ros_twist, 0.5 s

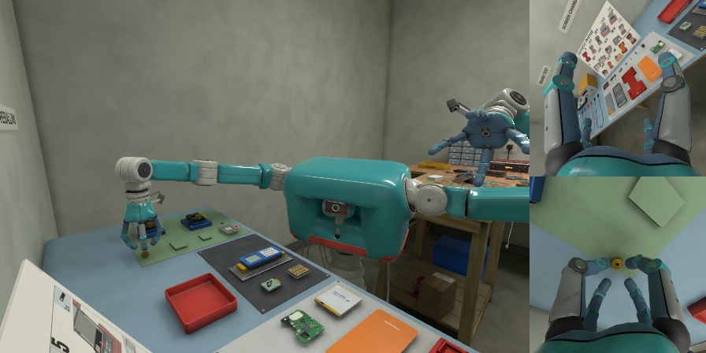R 634 -371 45, 0 0 -100, 45 89 0, 33, tips 0 -23 123, 23 0 123, 0 23 123, -23 0 123. L 334 353 310, 89 -23 -38, -29 -95 -9, 126, tips 0 73 123, 73 0 123, 0 -73 123, -73 0 123. Base. Camera 985 318 370, -79 -58 -20, -59 81 -2

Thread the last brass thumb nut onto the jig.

right_twist: {linear: {x: -0.003, y: -0.001, z: -0.055}, angular: {x: 0.00, y: 0.00, z: 0.00}}
right_gripper: {position: 0.031}
right_thumb: {thumb_x: 0.000, thumb_y: 0.001, thumb_z: 0.002}
right_index: {index_x: -0.001, index_y: 0.000, index_z: 0.001}
right_middle: {middle_x: 0.000, middle_y: -0.003, middle_z: 0.000}
right_ring: {ring_x: 0.002, ring_y: 0.000, ring_z: 0.000}
left_twist: {linear: {x: 0.000, y: 0.000, z: 0.000}, angular: {x: 0.00, y: 0.00, z: 0.00}}
left_gripper: {position: 0.126}
left_thumb: {thumb_x: 0.000, thumb_y: 0.000, thumb_z: 0.000}
left_index: {index_x: 0.000, index_y: 0.000, index_z: 0.000}
left_middle: {middle_x: 0.000, middle_y: 0.000, middle_z: 0.000}
left_ring: {ring_x: 0.000, ring_y: 0.000, ring_z: 0.000}
cmd_vel: {linear: {x: 0.000, y: 0.000}, angular: {z: 0.000}}
